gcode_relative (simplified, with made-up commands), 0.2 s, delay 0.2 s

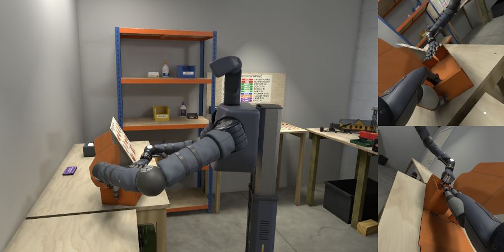R 504 -174 13, 6 51 -86, 20 83 51, 27, tips 48 106 74, 27 143 97, 4 153 102, -17 145 98, -40 123 85. L 541 71 47, 3 -22 -97, 3 97 -22, 13, tips 16 -31 125, 23 -58 125, 6 -59 124, -11 -44 56, -22 -42 50. Base. Camera 145 1227 607, 7 -98 -20, -100 -7 1

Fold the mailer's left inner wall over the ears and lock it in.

T1 G91 G1 X0.0 Y0.0 Z0.0 A0.0 B0.0 C0.0 S27.7
T2 G91 G1 X0.0 Y0.0 Z0.0 A0.0 B0.0 C0.0 S8.6
T2 M100 (thumb) -0.5 -1.0 0.2
